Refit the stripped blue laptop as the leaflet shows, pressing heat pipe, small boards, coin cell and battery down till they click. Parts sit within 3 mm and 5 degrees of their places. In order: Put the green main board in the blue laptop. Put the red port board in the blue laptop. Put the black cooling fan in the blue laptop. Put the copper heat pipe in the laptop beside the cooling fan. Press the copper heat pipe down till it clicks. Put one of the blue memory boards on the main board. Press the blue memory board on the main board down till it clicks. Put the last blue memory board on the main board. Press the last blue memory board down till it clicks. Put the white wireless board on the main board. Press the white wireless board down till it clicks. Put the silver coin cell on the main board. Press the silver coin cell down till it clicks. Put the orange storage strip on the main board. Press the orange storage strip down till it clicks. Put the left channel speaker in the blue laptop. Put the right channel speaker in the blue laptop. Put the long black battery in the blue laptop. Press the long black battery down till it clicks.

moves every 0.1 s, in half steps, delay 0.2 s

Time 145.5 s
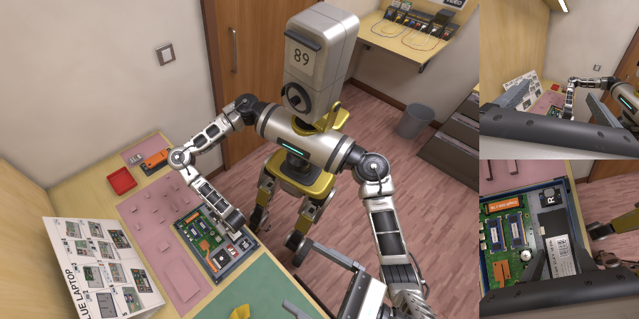C553 R479746352477591534576495564055e444673382 L524620276418507557557503582110e597672280

R500500500500500500500
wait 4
R500502500502500498510
R500504500502500496506
R500506502502500496500
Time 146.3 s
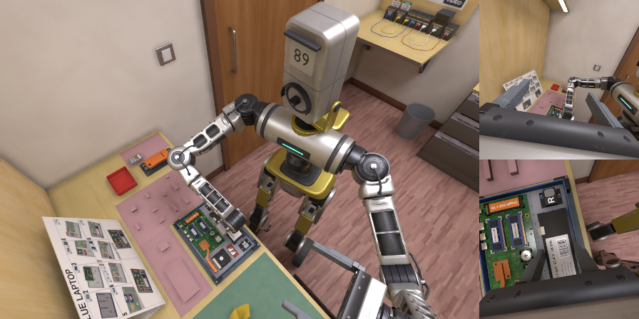C553 R479746352477591534576495565055e444673382 L524619276418507557557503582110e597672280

hold
hold
hold
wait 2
R498498502500500502500
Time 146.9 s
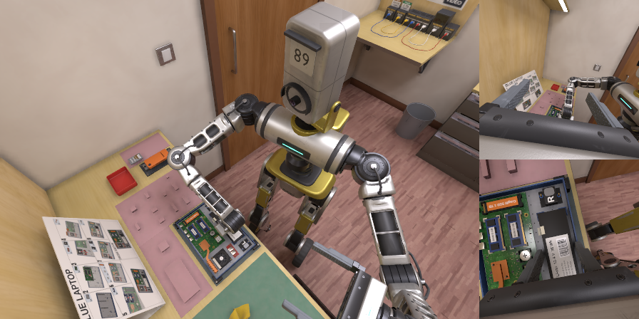C553 R479747352479591535576493565061e443674383 L524620276418507557557503582110e597672280

R498488502498500504500
R500486502495500507500
R500490502493500507500
R498498502495500507500
R498500500
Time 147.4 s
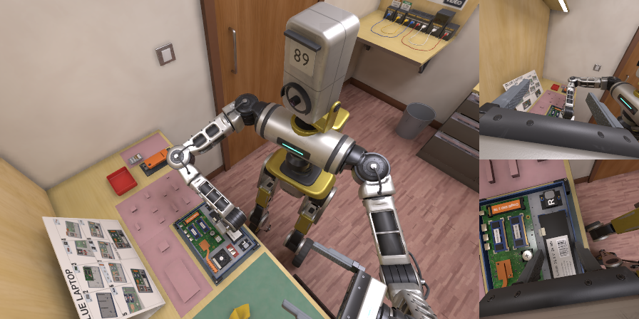C553 R479745352476591533576497565061e443673383 L524620276418507557557503582110e597672280

hold
R502500500500500500460
R500500500500500500460
R500500500500500500461
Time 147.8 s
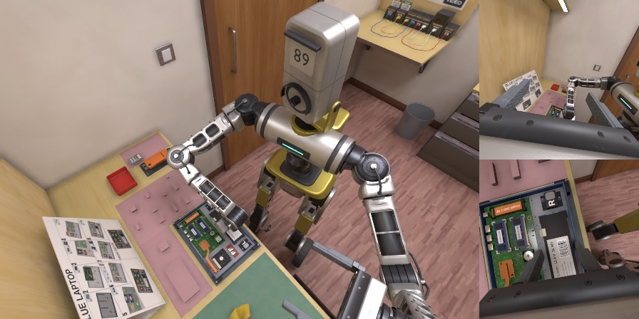C553 R479745353474591531576500565060e443672383 L524620276418507557557503582110e597672280

hold
hold
R500508500
R500516500
R500518500
